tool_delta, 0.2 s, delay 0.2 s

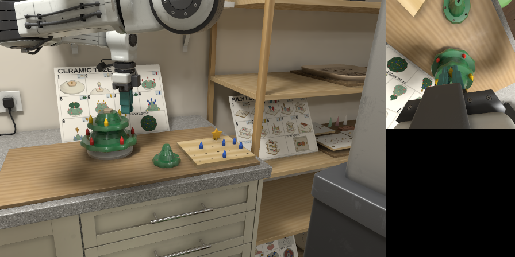R -212 281 968, 0 100 0, -17 0 -99, 12. Base. Camera 450, 1 34 94, 100 -2 0

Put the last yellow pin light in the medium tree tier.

R494499503500500500497 B500500500
